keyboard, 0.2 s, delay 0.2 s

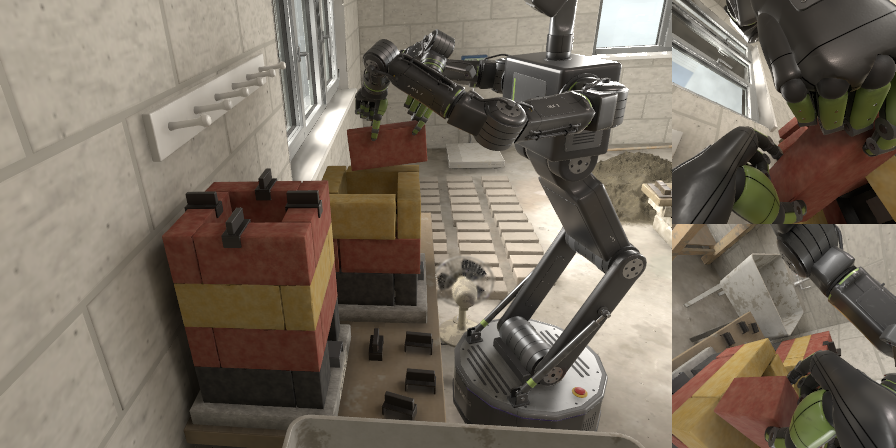R 178 356 1262, -45 89 1, -3 -1 -100, 32, tips 13 15 124, 15 78 125, 6 44 63, -10 43 56, -22 42 51. L 70 362 1262, -18 98 1, -2 0 -100, 31, tips 18 -15 125, 16 -79 126, 6 -45 63, -10 -43 56, -22 -42 51. Base. Camera 813, -3 44 90, 100 7 0

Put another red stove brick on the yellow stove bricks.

R> a8 r1 s44 e2 j2 x15 L> a8 r2 s40 e2 j4 x15
